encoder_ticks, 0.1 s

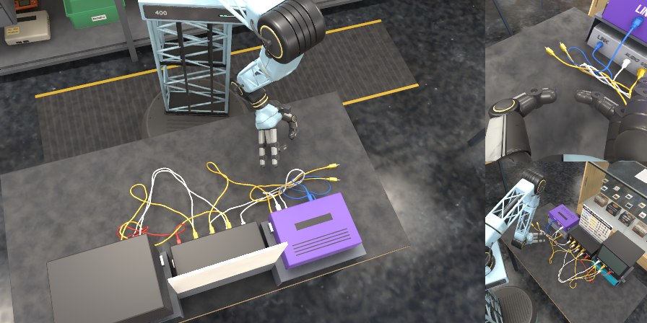R joints -35 71 6 136 -8 -76 71, 438 377 82, 49 60 -63, 82 -56 10, 28, tips 0 -27 158, 30 123 158, 0 25 160, -30 125 157. Torso joints 766. Base. Camera 1095 138 1374, -41 5 -91, 0 100 6
1652,2857,2111,3596,1960,1178,2856,28,0,-27,158,30,123,158,0,25,160,-30,125,157,766,0,0,2048

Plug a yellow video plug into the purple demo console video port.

1628,2835,2077,3518,1783,1291,2840,28,0,-27,158,30,126,157,0,25,160,-30,124,156,764,0,0,2048
